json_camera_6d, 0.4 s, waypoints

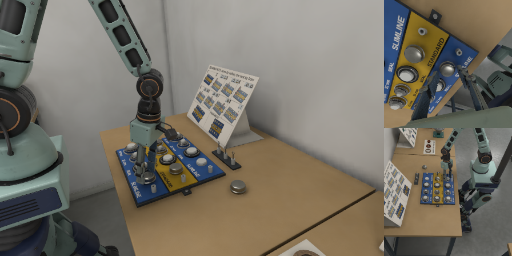R -142 134 706, -13 88 46, -32 40 -86, 55. Base. Camera 435, -6 -91 -40
{"arm": {"position": [-0.142, 0.134, 0.706], "rotation": [0.937, 0.262, -0.233, -0.324, 0.399, -0.858], "gripper": 0.055}, "base": [0.000, 0.000, 0.000]}

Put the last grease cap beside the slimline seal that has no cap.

{"arm": {"position": [-0.130, 0.113, 0.695], "rotation": [0.938, 0.254, -0.236, -0.324, 0.400, -0.857], "gripper": 0.055}, "base": [0.000, 0.000, 0.000]}
